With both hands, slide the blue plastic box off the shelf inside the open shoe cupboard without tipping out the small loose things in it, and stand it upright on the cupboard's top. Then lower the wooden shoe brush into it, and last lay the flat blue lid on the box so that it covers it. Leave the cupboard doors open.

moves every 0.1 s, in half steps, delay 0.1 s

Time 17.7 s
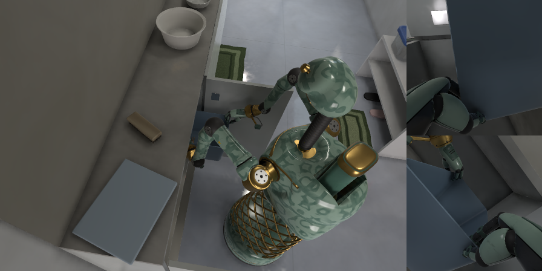C556 R547757447472595509406470515000t514535604i518544606m506544605e604673441 L483760416429564530484528405000t512467603i518458604m504456605e522685386

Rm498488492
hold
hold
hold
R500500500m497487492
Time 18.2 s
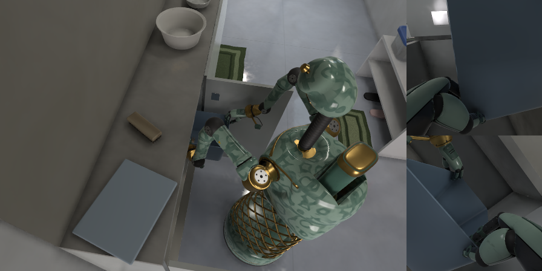C556 R547757447472595509406471515000t514535604i518544606m507544605e604673441 L483760416429564530484528405000t512467603i518458604m504456605e522685386

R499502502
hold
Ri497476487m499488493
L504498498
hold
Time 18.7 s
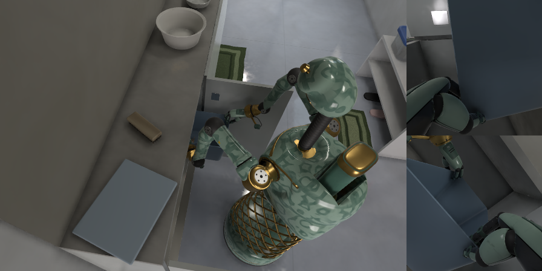C556 R547758447472595509406471515000t513535604i518543606m502544605e604673441 L483760416429564530484528405000t513467603i518458604m504456605e522685386

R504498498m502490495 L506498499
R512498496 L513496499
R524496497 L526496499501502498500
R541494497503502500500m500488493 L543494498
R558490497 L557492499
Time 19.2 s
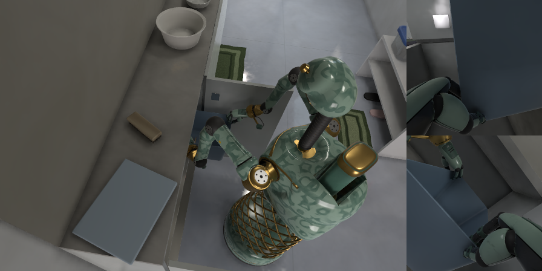C556 R553757447472595511406471516000t513535604i518543606m503544605e606672441 L490759416430564531484528405000t512467603i518458604m504456605e524684387

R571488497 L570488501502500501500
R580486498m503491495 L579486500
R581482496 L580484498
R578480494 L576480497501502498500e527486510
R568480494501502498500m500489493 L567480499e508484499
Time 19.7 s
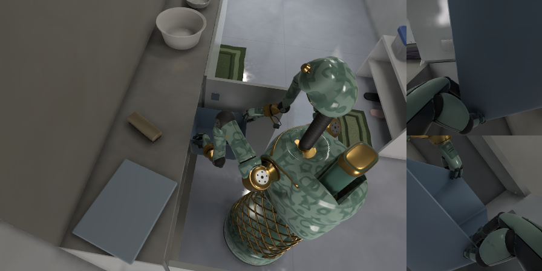C556 R572753447472595511406470516000t512534604i518543606m505544605e621666444 L508755416430564532483529406000t512467603i518458604m504456605e532680391

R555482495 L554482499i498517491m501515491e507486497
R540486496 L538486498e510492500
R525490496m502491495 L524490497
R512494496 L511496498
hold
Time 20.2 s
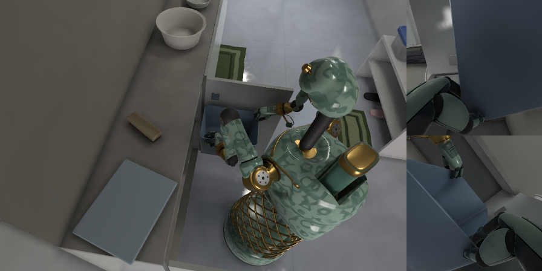C556 R582749446472595511406471517000t512534604i518543606m504544605e630662443 L518752416430564532483529406000t513467603i518458604m503456605e534677391

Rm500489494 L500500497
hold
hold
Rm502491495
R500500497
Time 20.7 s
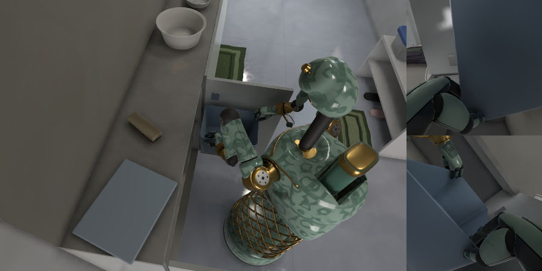C556 R582749446473596511406471516000t512534604i518543606m502544605e630662443 L518752416430564532483529406000t513467603i518458604m503456605e534678391

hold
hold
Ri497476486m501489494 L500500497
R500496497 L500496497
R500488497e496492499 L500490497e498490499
